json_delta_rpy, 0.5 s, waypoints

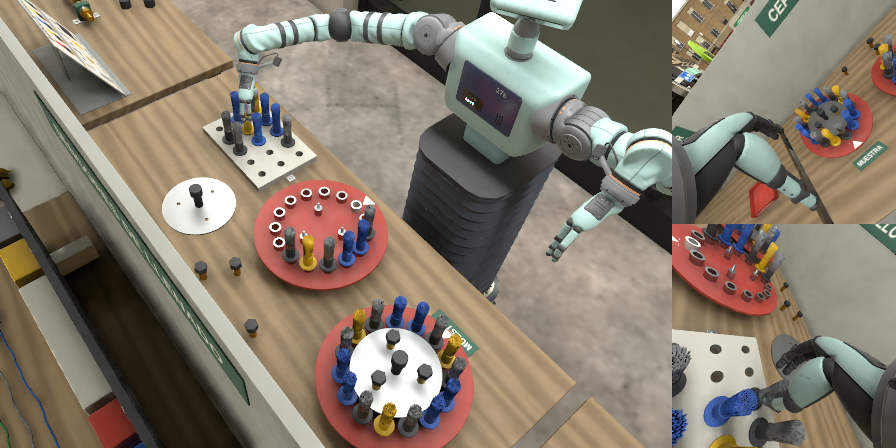R 482 -502 165, 0 0 -100, 77 64 1, 35, tips 13 15 105, 20 63 106, 5 63 105. L 360 419 460, 0 0 -100, -100 0 0, 81, tips 13 10 103, 18 -89 104, 3 -90 105. Base. Camera 1099 582 1291, -40 -44 -80, -78 63 4

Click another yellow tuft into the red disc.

{"right": {"position": {"x": -28.8, "y": -73.0, "z": -7.5}, "rotation": {"roll": -0.3, "pitch": 0.2, "yaw": -0.1}, "thumb": {"thumb_x": -0.7, "thumb_y": 0.1, "thumb_z": 0.0}, "index": {"index_x": -0.2, "index_y": -0.6, "index_z": -0.4}, "middle": {"middle_x": 0.0, "middle_y": 0.1, "middle_z": 0.0}}, "left": {"position": {"x": 0.2, "y": -0.4, "z": 0.1}}, "base": {"forward": 0.0, "left": -0.1, "turn_left": 0.0}}
